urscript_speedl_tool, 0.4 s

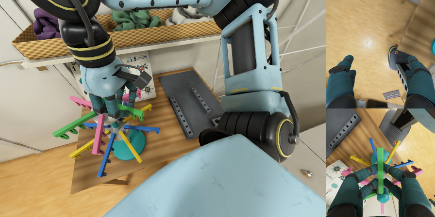R -107 229 169, -1 100 -1, -36 -1 -93, 5, tips 19 -11 130, 19 10 130, -19 11 130, -19 -11 130. L -483 336 -68, 0 100 0, 79 0 62, 112, tips 19 66 131, 19 -66 131, -19 -66 131, -19 66 131. Base. Head -38 54. Camera 572, 0 81 59, 100 0 0

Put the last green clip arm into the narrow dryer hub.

speedl(in_tool([-0.004, 0.005, 0.005, 0.00, 0.00, 0.00]), a=5) # right
rq_move(255) # right
set_thumb([0.000, 0.000, 0.000]) # right
set_index([0.001, 0.003, 0.003]) # right
set_middle([0.000, 0.000, 0.000]) # right
set_ring([0.000, 0.000, 0.000]) # right
speedl(in_tool([0.000, 0.001, 0.000, 0.00, 0.00, 0.00]), a=5) # left
rq_move(0) # left
set_thumb([0.000, 0.000, 0.000]) # left
set_index([0.000, 0.000, 0.000]) # left
set_middle([0.000, 0.000, 0.000]) # left
set_ring([0.000, 0.000, 0.000]) # left
set_base([0.000, 0.000, 0.000])
set_head([0.00, 0.00])
